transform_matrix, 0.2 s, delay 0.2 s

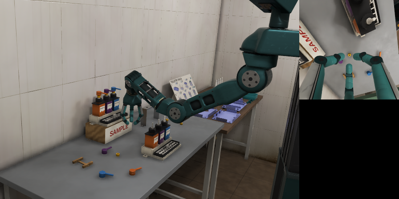R 611 -216 174, 0 -1 -100, -34 94 -1, 27, tips 0 -22 152, 18 11 151, -19 11 152. Base. Camera 155 1141 702, 25 -93 -28, -96 -28 6
matrix: -0.940 -0.342 -0.001 0.611 -0.342 0.940 -0.007 -0.216 0.004 -0.006 -1.000 0.174; gripper: 0.027; thumb: 0.000 -0.022 0.152; index: 0.018 0.011 0.151; middle: -0.019 0.011 0.152
base: 0.000 0.000 0.000

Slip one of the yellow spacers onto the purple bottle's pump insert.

matrix: -0.755 -0.656 0.004 0.646 -0.656 0.755 0.001 -0.173 -0.004 -0.001 -1.000 0.079; gripper: 0.030; thumb: 0.000 -0.023 0.152; index: 0.020 0.011 0.152; middle: -0.020 0.012 0.152
